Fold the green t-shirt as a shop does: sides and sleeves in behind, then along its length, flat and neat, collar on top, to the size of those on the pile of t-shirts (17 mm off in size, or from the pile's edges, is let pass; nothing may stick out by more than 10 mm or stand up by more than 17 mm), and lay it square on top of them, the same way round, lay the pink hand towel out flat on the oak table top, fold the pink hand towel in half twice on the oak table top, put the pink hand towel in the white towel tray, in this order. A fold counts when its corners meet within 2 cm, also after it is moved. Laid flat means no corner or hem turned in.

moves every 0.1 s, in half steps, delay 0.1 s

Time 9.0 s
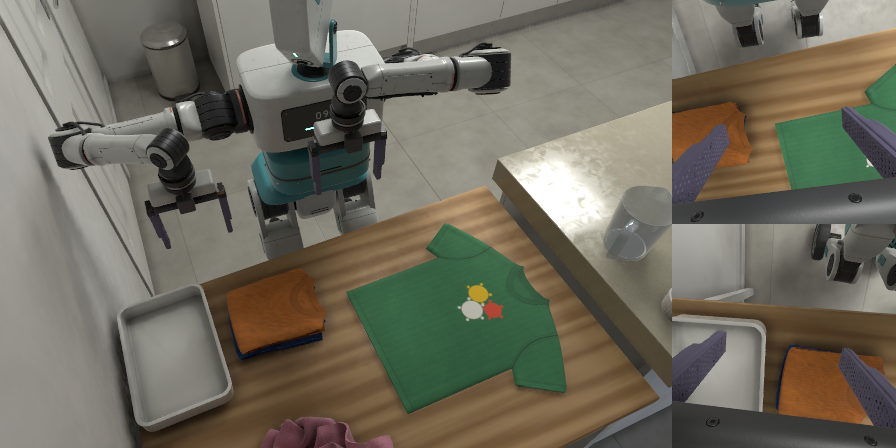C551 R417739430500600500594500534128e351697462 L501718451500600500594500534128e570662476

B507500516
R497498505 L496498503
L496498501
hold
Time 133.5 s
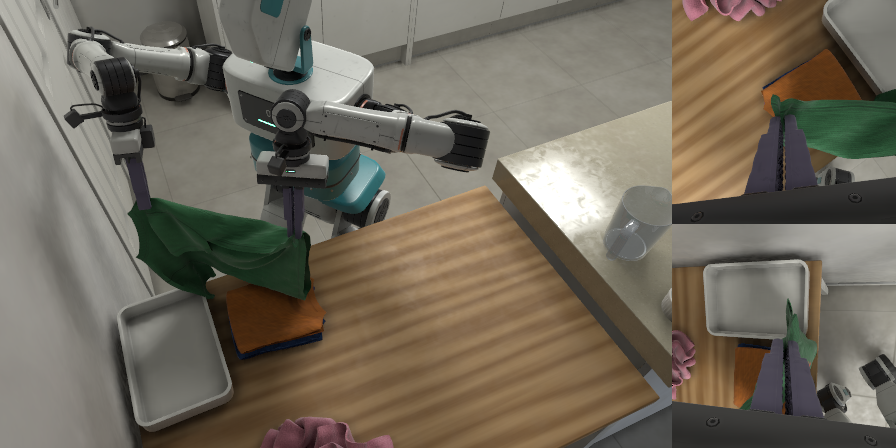C551 R395705427498595470478529593004e358666506 L472714413495596472401499512004e549660421

R496480514487532498500e500478528 L490466466489518504500
R496480514487532498500e500480525 L490466466488518502500
R497480515490532499500e502482520 L490466466489518501500
R496480514490532499500 L490468466490518503500
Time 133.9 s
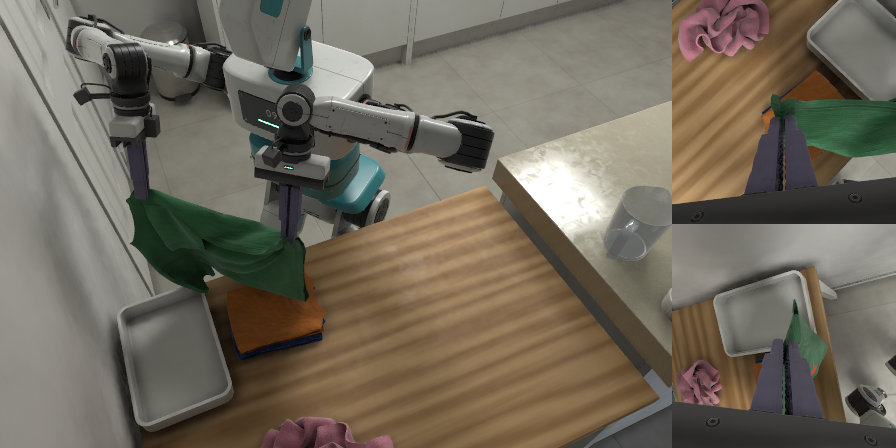C551 R395701430491592462501538593004e358662512 L470707406488593465404498526004e550661421

R496480514488532500500 L491468464489518504500
R496480514487532498500 L492466465489518504500
R494480515489530497500 L490466466489518504500e510500506
R494480515490530499500 L490468466489518504500
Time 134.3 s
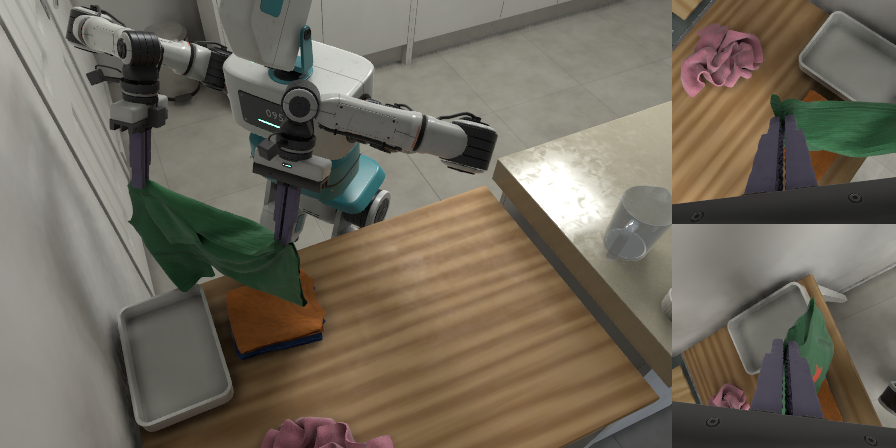C551 R394696433482589458523546586004e359659515 L468700398481590460408498540004e552662421

R496480514490530499500 L491468468490518503500
R500482512490528499500 L492472470490516503500
R498488508493522499500 L493478479492512502500
R498490505496514500500 L494484485494508501500
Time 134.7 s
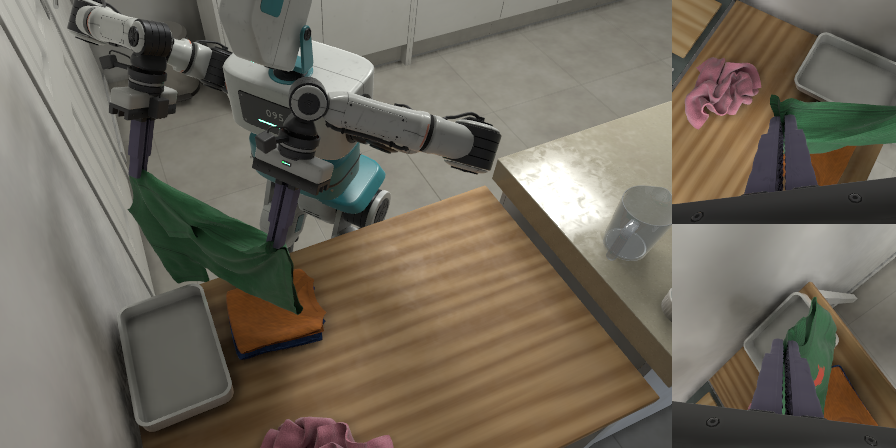C551 R393692436473586456541552575004e361655517 L466693391473586457414499551004e554662421

R499494503497508499500 L498492492
L501498497498502501500
L500500500
hold
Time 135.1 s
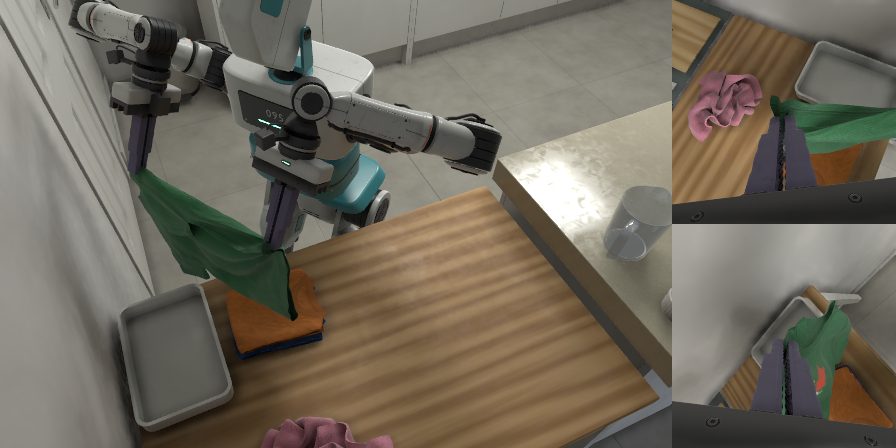C551 R393691436470585456547553571004e362654517 L465691389471585456416500555004e554663421

hold
B500500503
B500500510
B500500519
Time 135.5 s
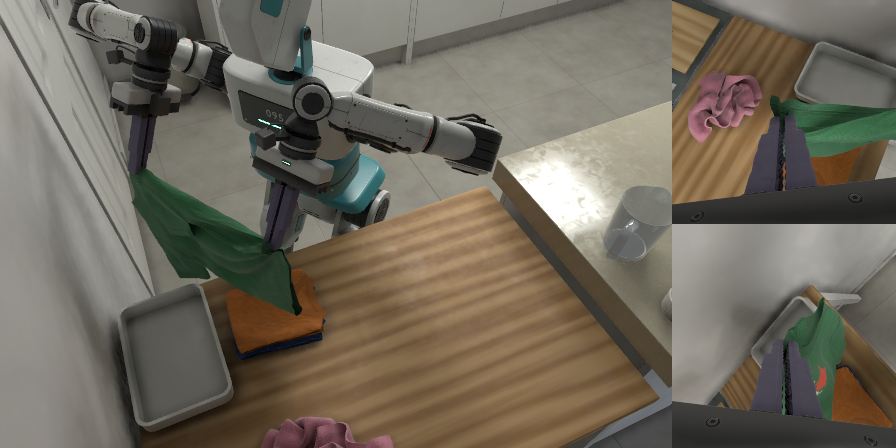C551 R393691436471585456546553571004e362654517 L465691389471585455416500555004e554663421

B500500527
L502500499 B500500536
B500500544
R502500499 L503500501 B500500551
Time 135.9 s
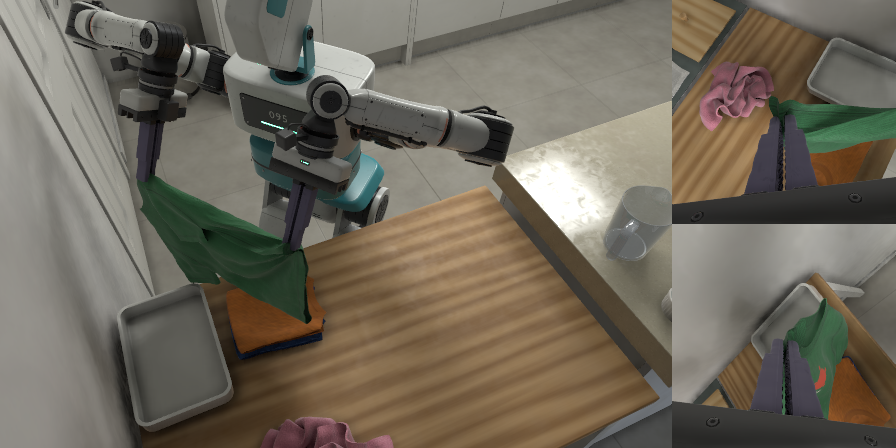C551 R400691430474585454541553574004e362654508 L476691389475585453412500548004e562663428

L503500501 B500500558
B500500564
R502500499498498501500 L502500499 B500500569
B500500573
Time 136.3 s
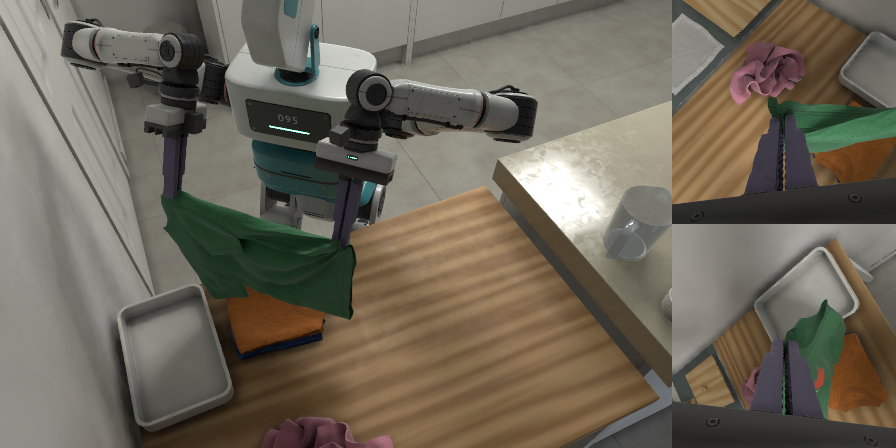C551 R417691418482585450527553580004e366654489 L499691391483585450405500532004e577663444

B500500577
B500500580
L500500502500498500500 B500500581
B500500582
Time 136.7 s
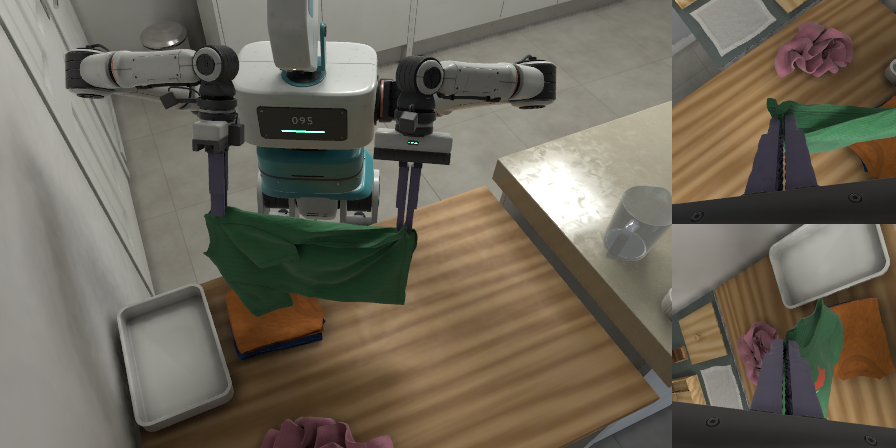C551 R442691407495584447508554584004e376654464 L528691399495585447400500510004e592663469

B500500582
B500500580
B500500577
B500500574
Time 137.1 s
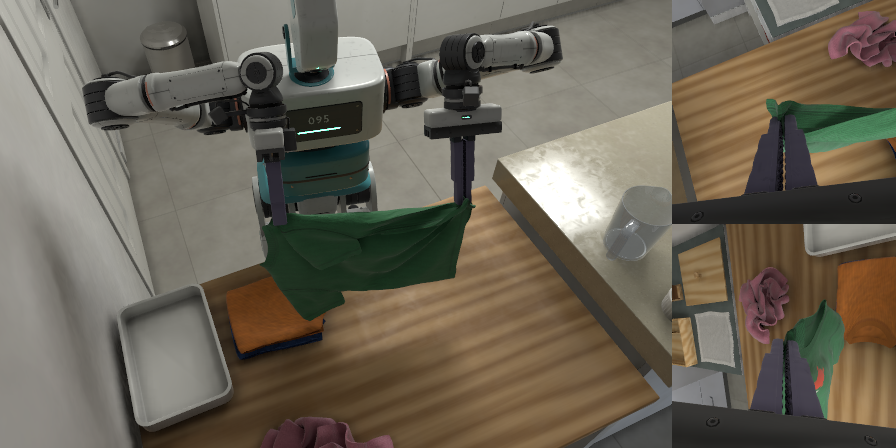C551 R471691402508584447487554583004e393654441 L556691416508585447401500484004e601663499

B500500571
B500500566
B500500560
B500500553
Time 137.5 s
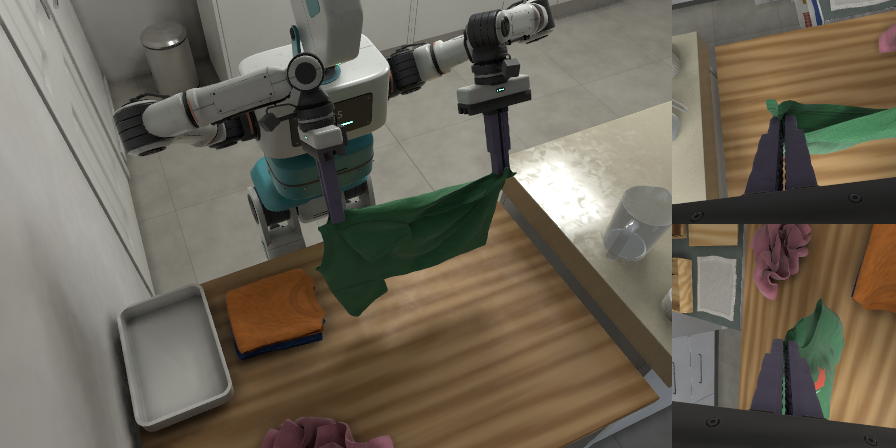C551 R497691404519584450469554578004e413654425 L577691436519585450407500463004e603663527

B500500546
R497500501 L499500497 B500500538
B500500530
B500500521
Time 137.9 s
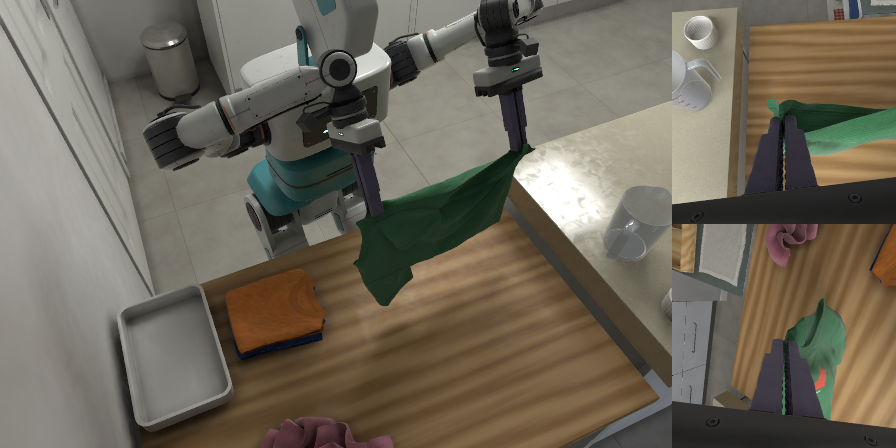C551 R515691409527584453457554573004e429654416 L589691452527585454414500449004e600663547

B500500512
R498500499 L498498499
hold
R498500499
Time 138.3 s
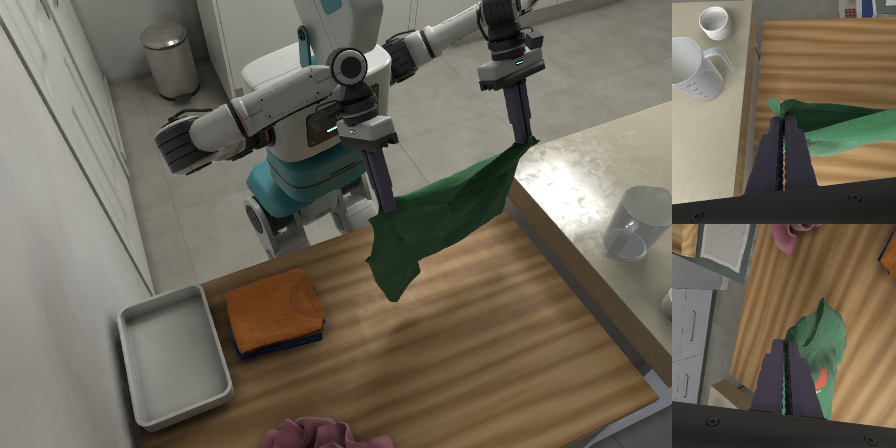C551 R518691410528584454455554571004e431654415 L591691456528585455415500447004e599663550

hold
hold
hold
hold
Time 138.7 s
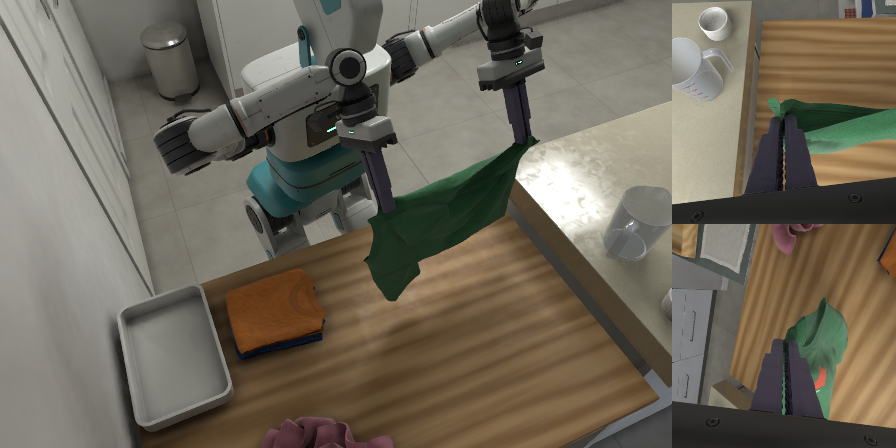C551 R518691410528584454455554571004e431654415 L591691455528585455415500447004e599663549

hold
hold
hold
hold
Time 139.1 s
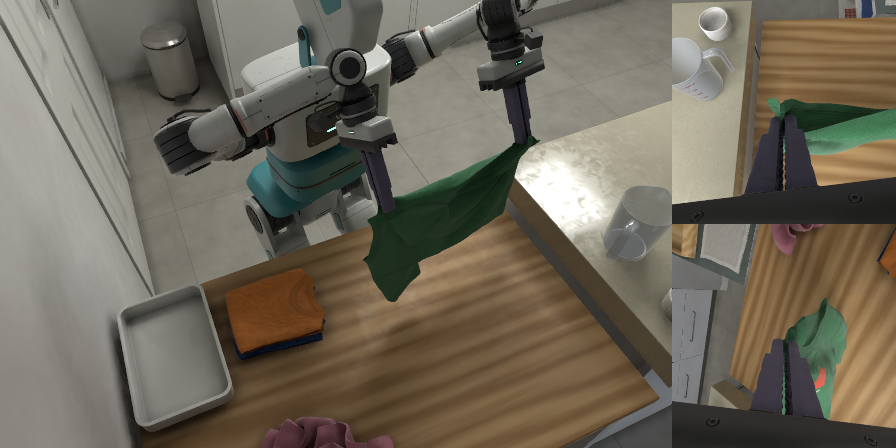C551 R518691410528584454455554571004e431654415 L591691455528585455415500447004e599663549

hold
hold
hold
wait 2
R502500494 L504500491500502500500
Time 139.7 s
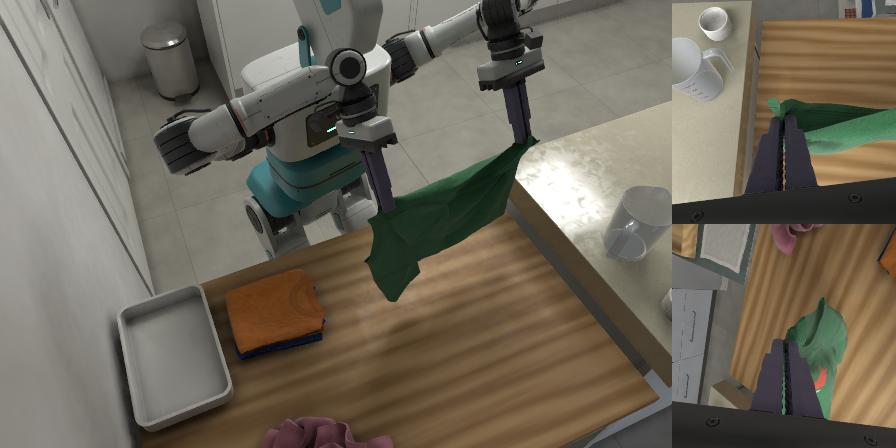C551 R518691410528584454455554571004e431654415 L591691455528585455415500447004e599663549

R504502488497500500500 L508498481
R506504477496502499500 L512498469498504499500
R508504471496502499500 L516498460500508497500
R509504467494502501500 L519496452500508497500
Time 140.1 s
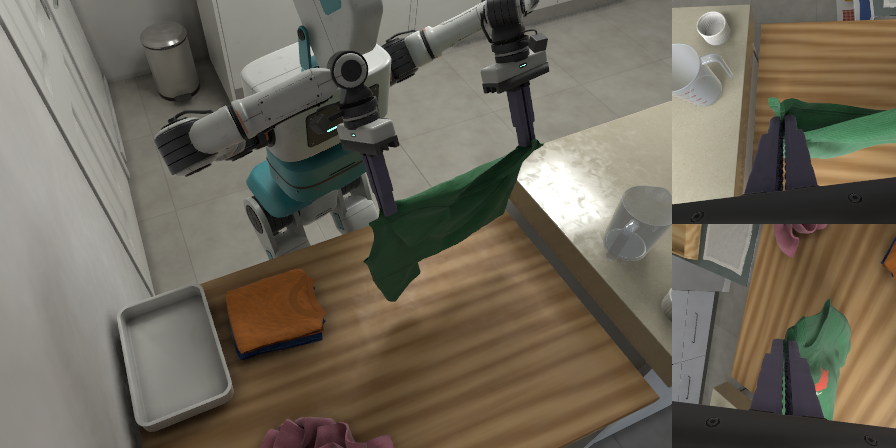C551 R519691407528583453456555571004e431654415 L592690452528584454414500448004e599663547

R508506464493504500500 L523496447497508498500
R508506464493504500500 L523496447497508498500
R510504465493502500500 L522496449498508496500
R511504464493502500500 L522496449498510496500
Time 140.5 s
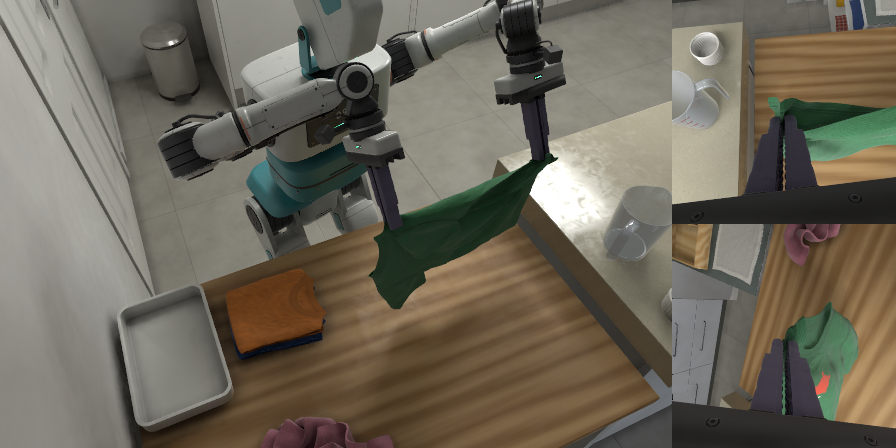C551 R521692399527581448458558569004e433656413 L598690439526584452411501454004e599663538

R511506464494502498500 L523496447498510499500
R510506465493502500500 L523496447498508499500
R508504464493504500500 L522496449498508496500e490496466
R510506463493504500500 L522496449498508496500e489496467
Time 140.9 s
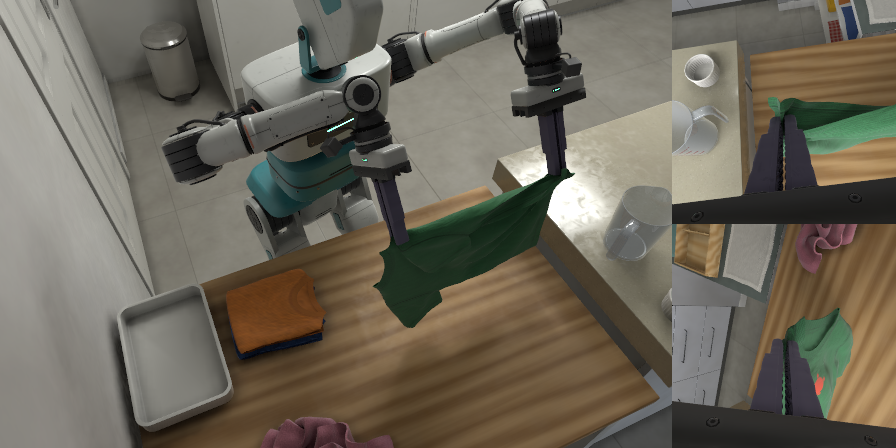C551 R523694392526579444459561568004e434657412 L602689429523583450408502460004e598663531

R511506464493502500500 L522496449497508498500
R512506462494502498500 L523500447495504497500
R514506460493502495500 L523500447493502495500
R515508459495502494500 L523500447494500498500
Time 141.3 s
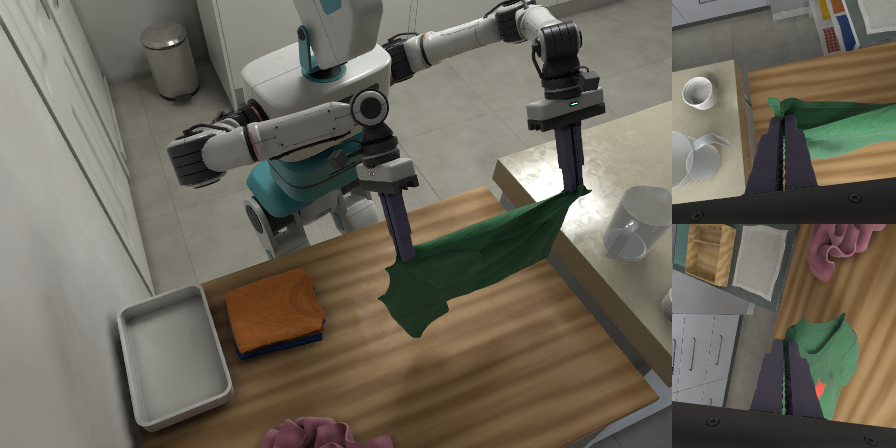C551 R525695384525576440461564566004e436659411 L607689418522582447406503465004e595663523

R515508459493502495500 L523500447494500498500
R516508460493502495500 L524502449492500497500
R516508460493504495500e507506497 L524500449492500497500
R516508460495504494500e507506497 L523500447493500495500
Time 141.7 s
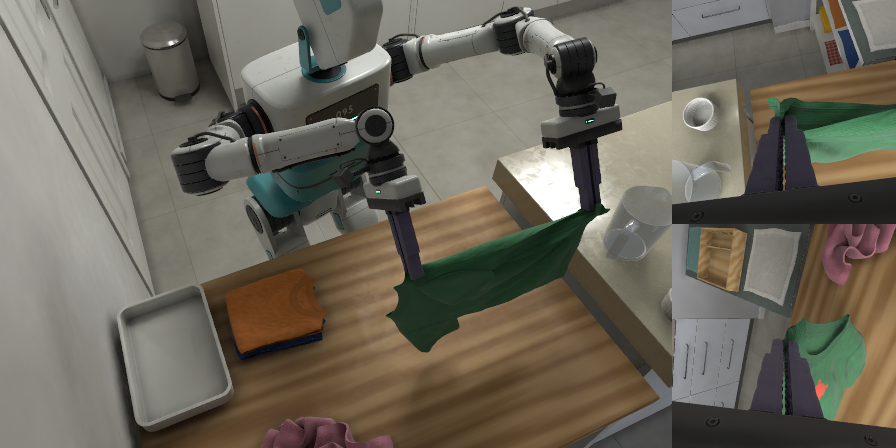C551 R529697375527573437465568564004e437661410 L612689407523579443406503465004e593665514

R516508460492502494500 L523502447493500495500
R515508462493502495500 L522502452493500495500
R514506466493502495500 L521502456494498498500
R511504474 L516500464
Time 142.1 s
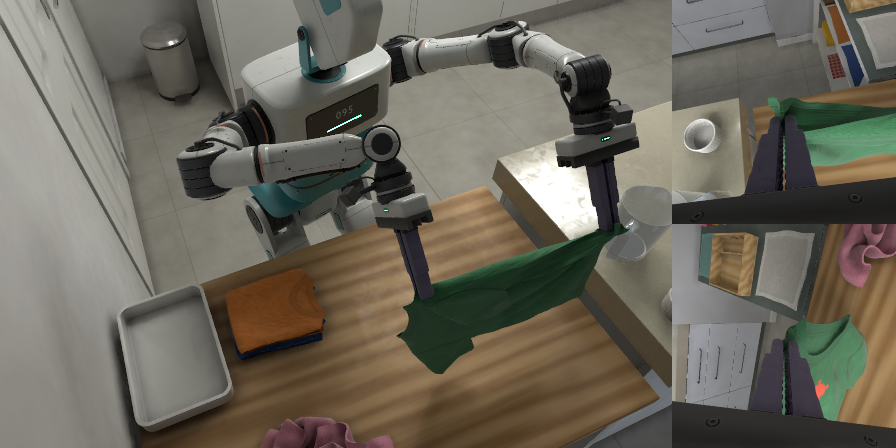C551 R532699366528569433469572562004e439663409 L616689395525576440406503465004e588667504

R507504480497500498500 L510500475497500498500
L505498489
hold
L500498500
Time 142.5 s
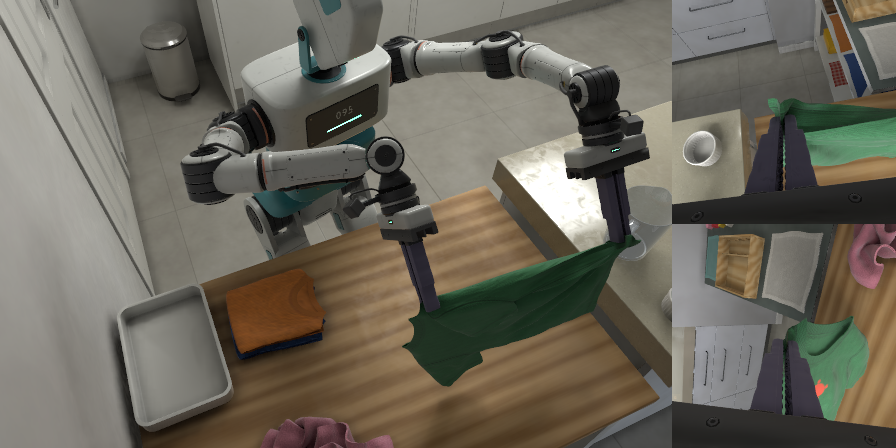C551 R534700362529567432470574560004e440665408 L619690390526575439406503465004e584668499

hold
hold
hold
hold
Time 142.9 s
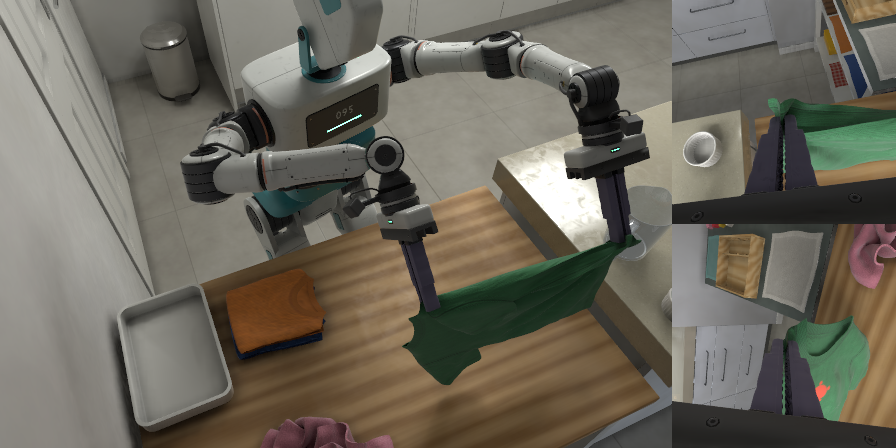C551 R534700362529567432470574560004e440665408 L619690390526574438406503465004e584668499

hold
hold
hold
hold
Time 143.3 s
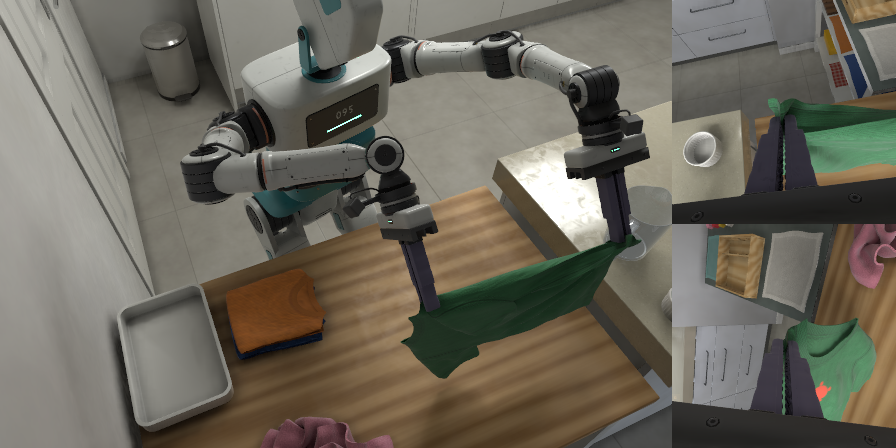C551 R534699362529567432470574560004e440665408 L619690390526574438406503465004e584668499

hold
hold
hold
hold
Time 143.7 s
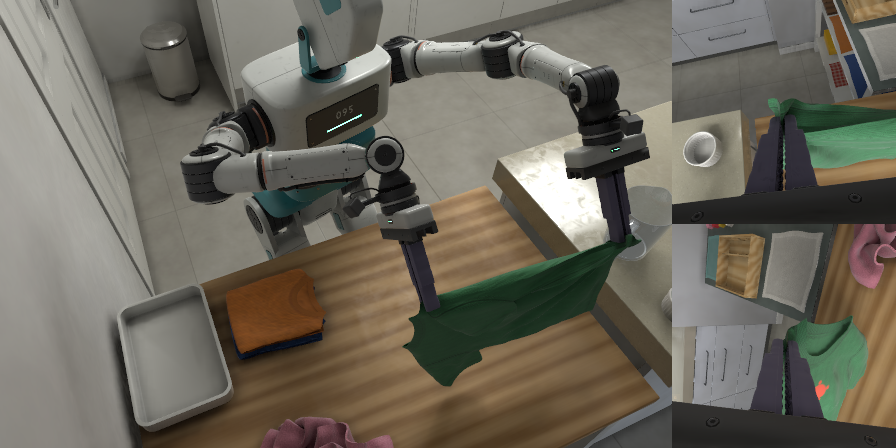C551 R534699362529567432470574560004e440665408 L619690390526574438406503465004e584668499

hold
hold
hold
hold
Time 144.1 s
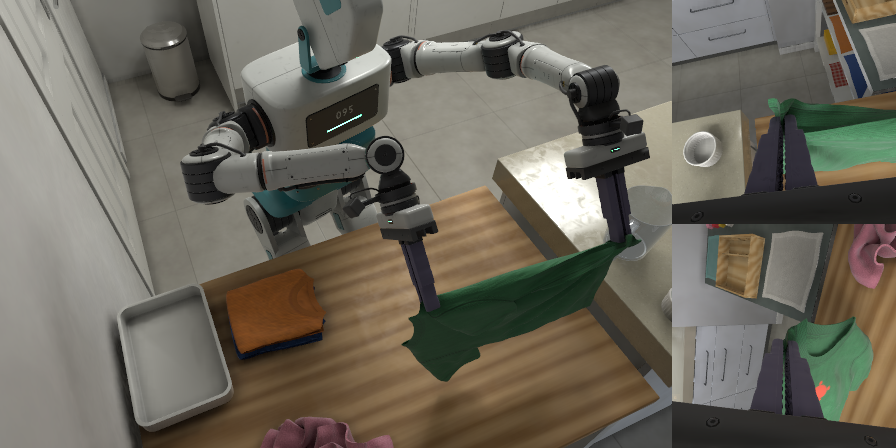C551 R534699362529567432470574560004e440665408 L619690390526574438406503465004e584668499

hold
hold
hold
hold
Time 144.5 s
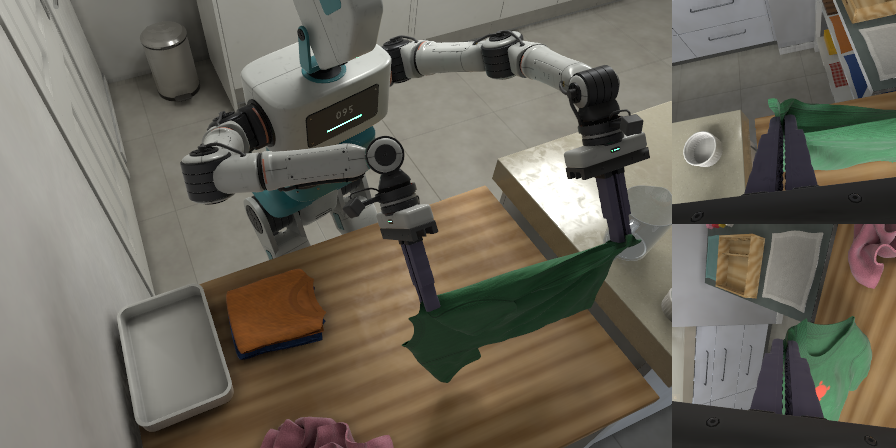C551 R534699362529567432470574560004e440665408 L619690390526574438406503465004e584668499

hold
R498506503502500501500 L499506504
R495512511505500503500 L496512512504500501500
R492520519507498507500 L493520520506500502500
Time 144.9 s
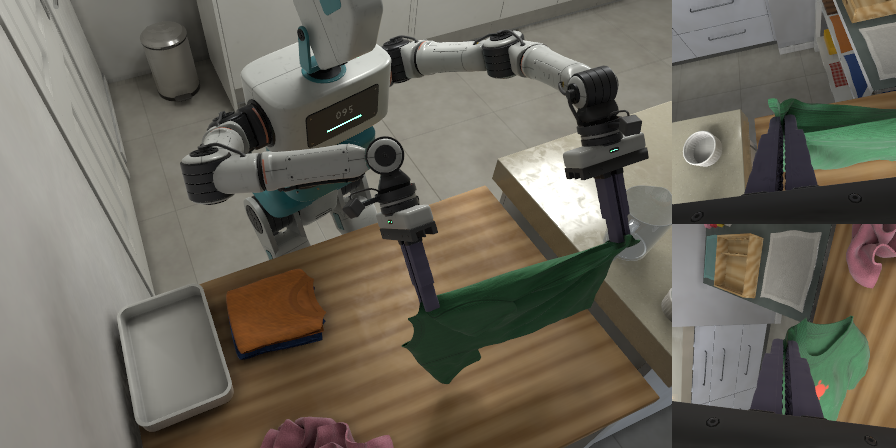C551 R534700363529568433470573561004e440665408 L618690390526575439406504465004e585668499

R491526523509496509500 L491526523508500503500
R487532528510494510500 L490532527509500504500
R486532530511496508500 L488534531509500504500
R486534530511496508500 L487534532509500504500
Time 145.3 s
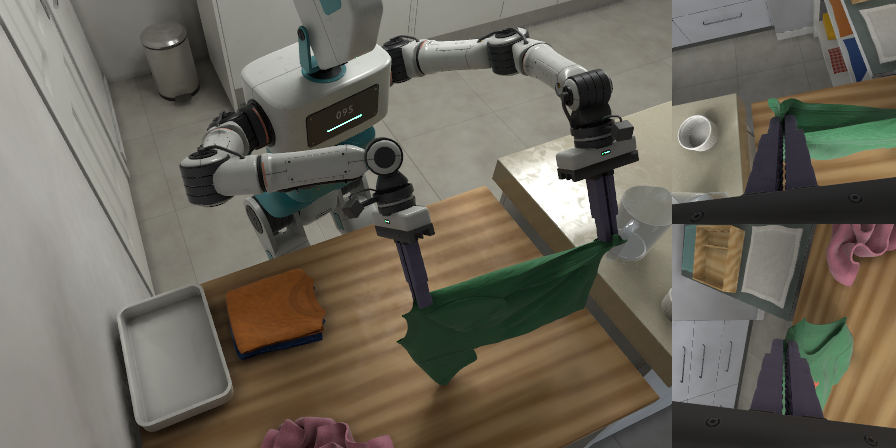C551 R531706368526574438463567565004e439666407 L616696396524579443406503465004e588669503

R487534532511496508500 L487532532509500504500
R487534532513496509500 L487534532509500504500
R485532531514498508500e496500499 L487534532509500504500
R485532531513498507500 L487532532509500504500
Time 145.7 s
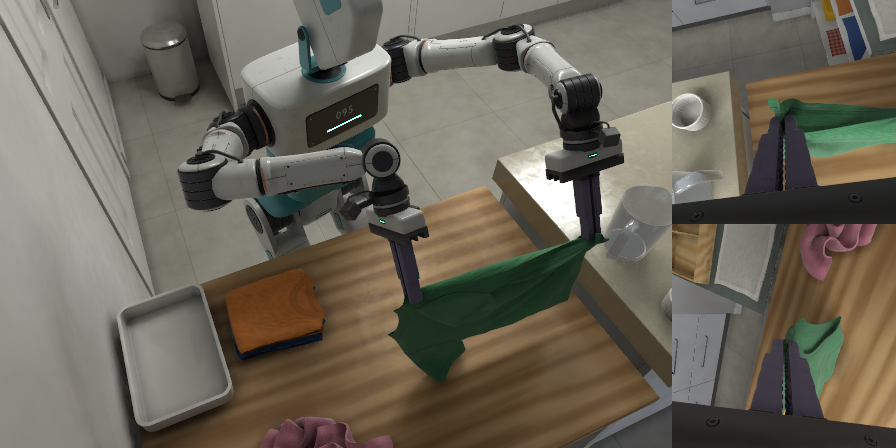C551 R529714375523581446458558570004e438667407 L613704403522583448406503465004e593670508

R487532532511496508500 L487532532509500504500
R487534532511496508500 L487532532509500504500
R486532530513496507500 L488532531509500504500
R485532531514498508500 L487532532508500503500
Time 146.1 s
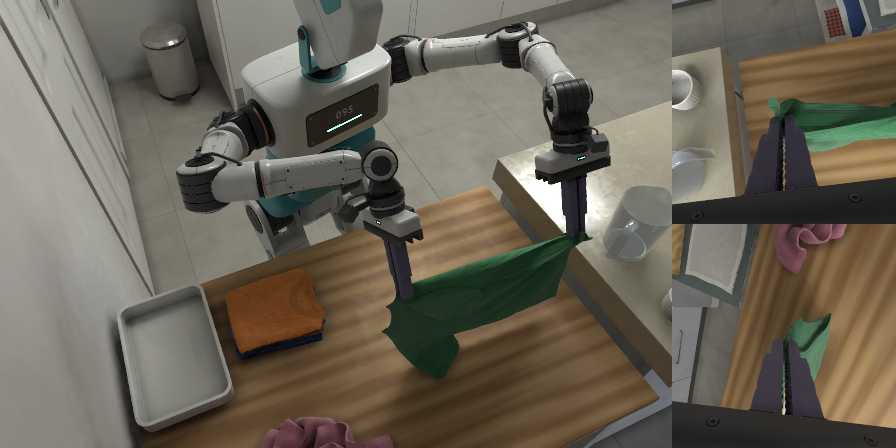C551 R526721382520586454454550573004e437668406 L611711410519587454406502465004e596672513

R485532531513498509500 L485532531508500503500
R488532533511496508500 L487532532510500503500
R487532532513496507500 L487532532510500503500e507500515
R485532531513496507500 L487532532509500504500e507502517
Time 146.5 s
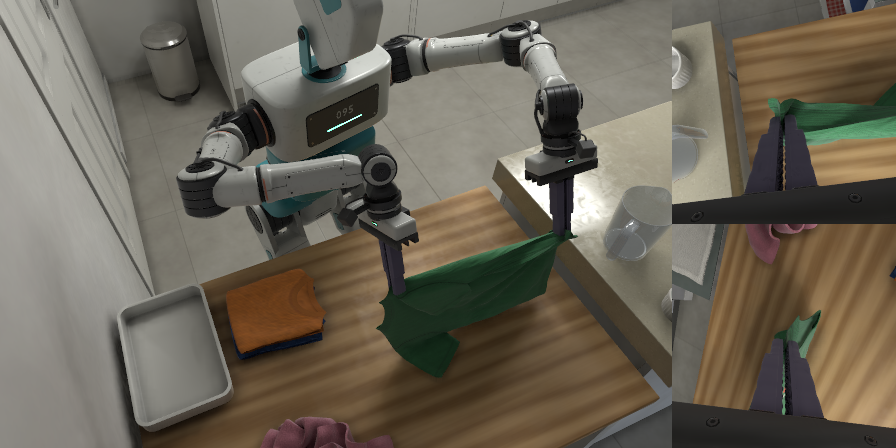C551 R523728389516591463449540576004e437670405 L608718417518590460406503465004e598673517

R487534532514496508500 L487532532509500504500e508506516
R487534532513496509500 L488534531509500504500e508508513
R485532531511498508500 L488534531509500504500
R485532531510498507500 L487532532509500504500
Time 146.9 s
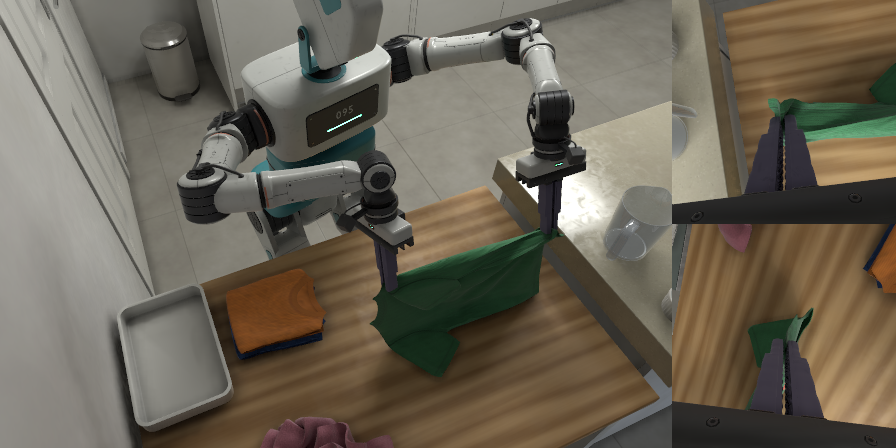C551 R520735396512595472446530578004e437673404 L605725423515593465406502465004e600674520

R487532532511496505500 L487530532508500503500
R488532531509496504500 L488532531508502503500
R486532530507496505500 L488534531508500503500
R486532530505498503500 L486534530508500503500
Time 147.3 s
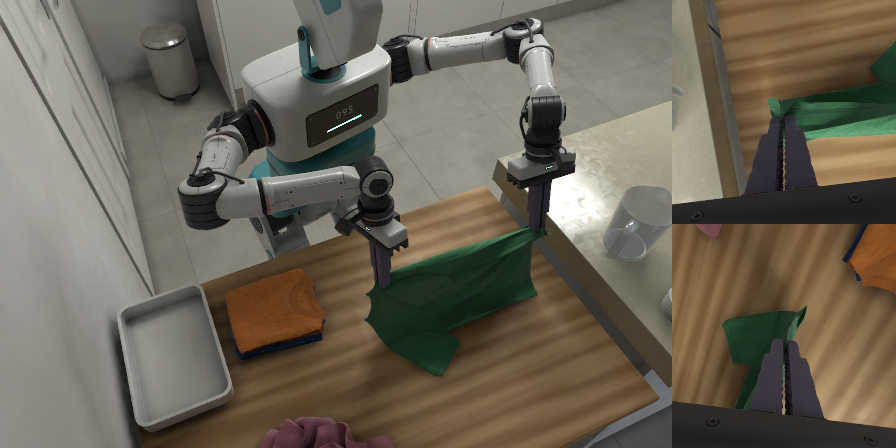C551 R517742402509597478443523579004e437675403 L602732430512595471406502466004e602676524

R486532530505498503500 L488532531508500503500
R486532530506496502500 L488530531508500503500
R488534531506496502500e497506498 L488532531508500503500
R488532531505496503500 L488532531508500503500
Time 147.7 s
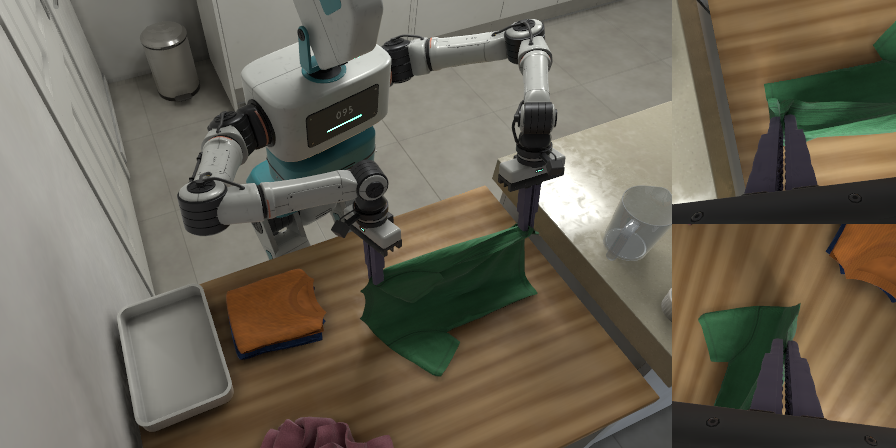C551 R514749409508598482441519578004e436678402 L599739437510596476406502466004e604678527

R488530531507496505500 L488532531508500503500
R486532530507498505500 L486532530508500503500
R486534530505498503500 L486532530508500503500
R488532531506496502500 L488532531508500503500
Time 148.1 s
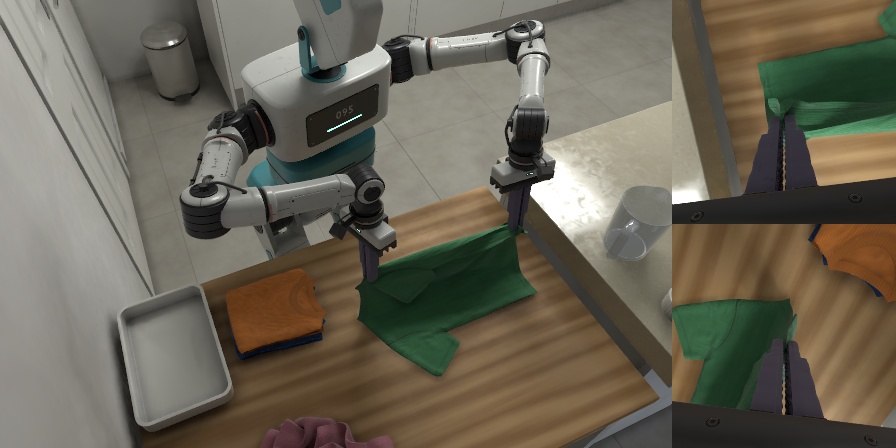C551 R511756415506599486439515578004e436680401 L596746443508598481406501466004e605681529

R487532532506496502500 L488532531508500503500
R485532531505496503500 L488532531508500503500
R486532530505496503500 L488532531508500503500
R488532531507498505500 L488532531508500503500e503504512
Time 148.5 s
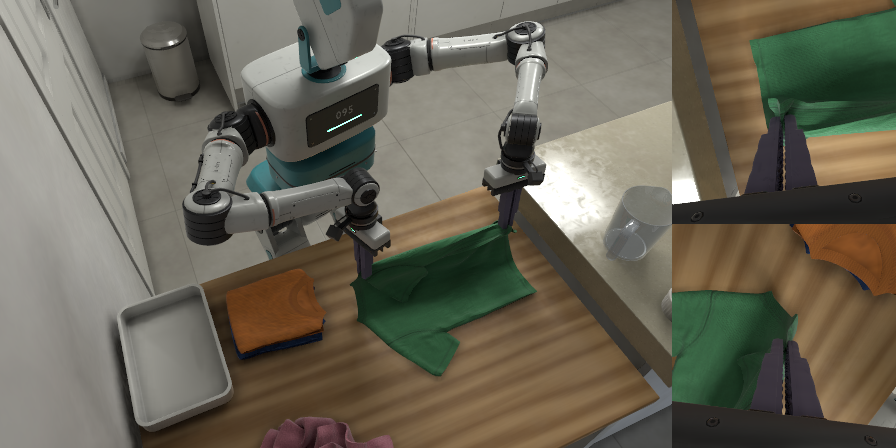C551 R508763422505599490436511576004e437683400 L593753450506599487406501466004e607683532

R488534531507498505500 L488532531508500503500
R486532530506496502500 L489532529508500503500
R486532530506496502500 L488534531508500503500
R486530530505498503500 L486532530505500503500
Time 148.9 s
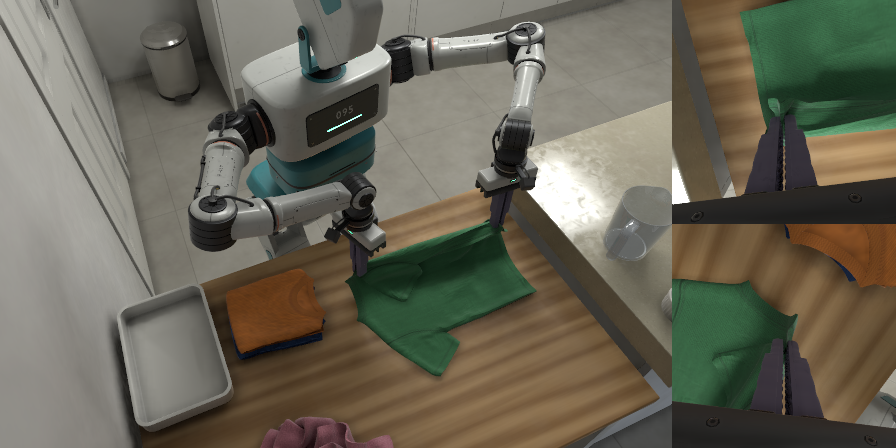C551 R506770429503600494435507575004e438686400 L591760457504600492406501466004e607685534

R490530532505496503500e514498500 L488530531505500503500
R492526529506494502500e529430521 L490528527506502502500
R492522521e544380541 L491524523
R491518516502500501500e550384553 L490524525503500502500
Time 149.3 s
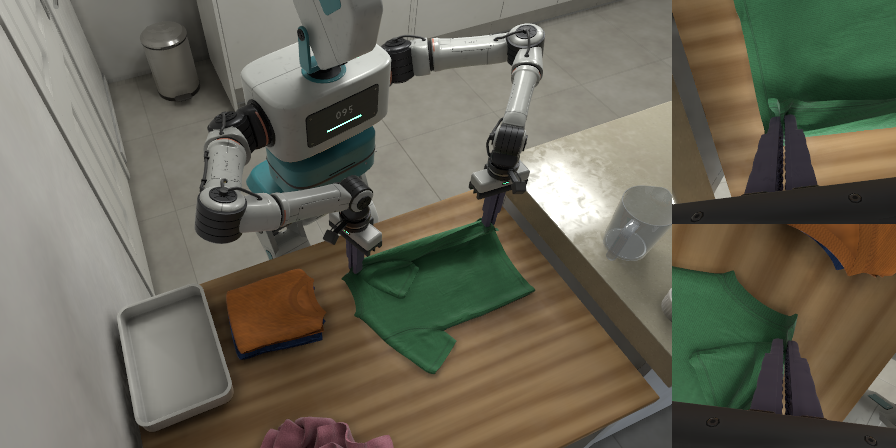C551 R504777435501600497432503573004e442682401 L588767463502600496406500466004e608688537

R489522519503500502500e555410554 L489526526503500502500
R488524521503498502500e556432552 L487528528504500501500
R489524522502496501500e556450550 L490528527504500501500
R490520520502498501500e549462545 L490526527503500502500
